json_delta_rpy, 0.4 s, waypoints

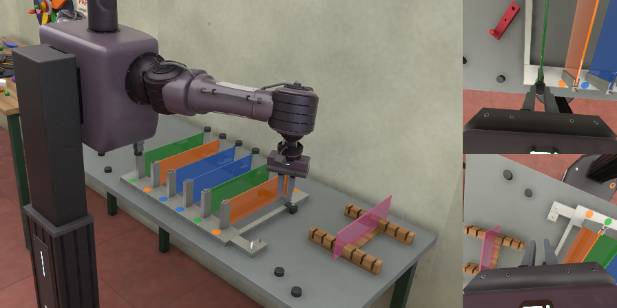R 384 -358 181, 0 0 -100, -42 91 0, 16. L 305 218 142, 0 0 -100, 0 -100 0, 16. Base. Camera -628 -1069 891, 66 61 -44, 69 -72 6

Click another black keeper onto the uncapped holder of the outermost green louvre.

{"right": {"position": {"x": 0.3, "y": -0.1, "z": -0.2}, "rotation": {"roll": -0.2, "pitch": 0.0, "yaw": 0.0}}, "left": {"position": {"x": -1.2, "y": -0.6, "z": -17.3}}, "base": {"forward": 0.9, "left": 0.0, "turn_left": 0.0}}
